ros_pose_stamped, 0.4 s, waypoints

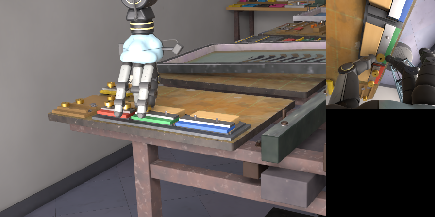R 551 42 57, -1 -2 -100, -55 -83 3, 27, tips 0 -26 176, 30 108 169, 0 24 179, -30 108 169. Base. Camera 295 -1281 431, 21 94 -28, 97 -24 -6
pose: {position: {x: 0.5513, y: 0.0416, z: 0.0575}, orientation: {x: 0.957, y: -0.288, z: -0.003, w: 0.012}}
gripper: {position: 0.0273}
thumb: {thumb_x: 0.0000, thumb_y: -0.0264, thumb_z: 0.1762}
index: {index_x: 0.0303, index_y: 0.1079, index_z: 0.1690}
middle: {middle_x: 0.0000, middle_y: 0.0243, middle_z: 0.1786}
ring: {ring_x: -0.0303, ring_y: 0.1084, ring_z: 0.1694}
base: {forward: 0.0000, left: 0.0000, turn_left: 0.000}

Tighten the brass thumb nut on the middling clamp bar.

pose: {position: {x: 0.5509, y: 0.0415, z: 0.0584}, orientation: {x: 0.993, y: 0.121, z: 0.002, w: 0.013}}
gripper: {position: 0.0281}
thumb: {thumb_x: 0.0000, thumb_y: -0.0262, thumb_z: 0.1761}
index: {index_x: 0.0303, index_y: 0.1231, index_z: 0.1581}
middle: {middle_x: 0.0000, middle_y: 0.0237, middle_z: 0.1786}
ring: {ring_x: -0.0303, ring_y: 0.1232, ring_z: 0.1580}
